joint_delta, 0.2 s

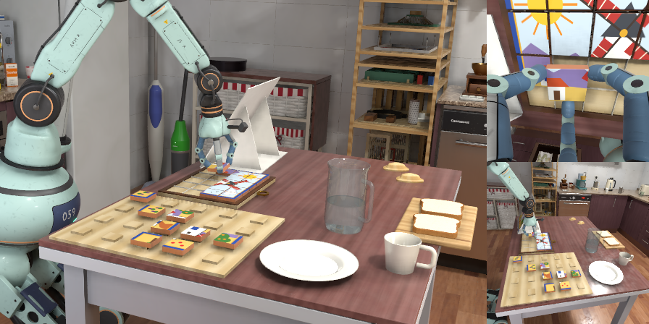R joints -24 17 115 -1 29 153, 399 207 57, 11 12 -99, -62 -77 -16, 52, tips 0 -36 146, 30 17 146, -27 16 146. Torso joints 176. Base. Camera 852 -1445 527, -22 94 -26, 97 23 4

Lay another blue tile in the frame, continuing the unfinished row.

R501502502503492503485t500506499i493494498m504498499
